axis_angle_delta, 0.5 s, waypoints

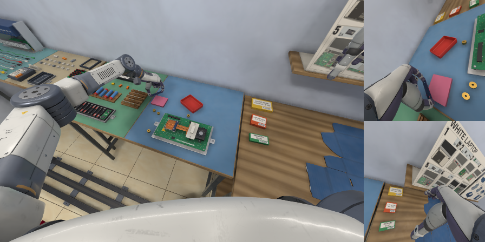R 411 -450 366, 0 0 -100, 62 -79 0, 96, tips 15 -12 123, 21 106 124, 4 106 125, -13 107 122, -28 104 102. L 704 84 53, 1 -4 -100, -38 92 -4, 36, tips 16 -11 125, 15 -78 125, 6 -45 63, -10 -43 56, -22 -41 51. Base. Head -5 54. Camera 123 -7 563, 59 -5 -81, -9 -100 0

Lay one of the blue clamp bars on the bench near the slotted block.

right position: 0.0 0.0 0.0
left position: 0.9 0.4 -3.4; rotation: 0.21 -0.26 -0.94 2.1; gripper: 2.0; thumb: 0.0 -1.3 -0.1; index: 0.1 1.3 -0.1; middle: 0.0 0.0 0.0; ring: 0.0 0.1 0.0; little: 0.0 0.0 0.0
base: 0.0 0.0 0.0
